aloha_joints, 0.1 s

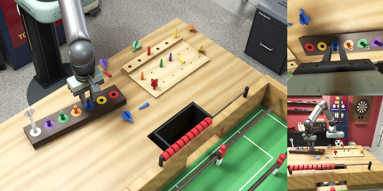R joints 20 49 -4 80 4 51 -17, 606 -236 67, -1 0 -100, -16 -99 0, 24. Torso joints 517. Base. Camera 1377 -716 1130, -47 45 -76, 68 73 1
[0.347, 0.855, -0.077, 1.400, 0.077, 0.896, -0.289, 0.22, 0.517, 0.000, 0.000, 0.000]

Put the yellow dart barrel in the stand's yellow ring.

[0.343, 0.819, -0.079, 1.397, 0.074, 0.933, -0.284, 0.22, 0.517, 0.000, 0.000, 0.000]
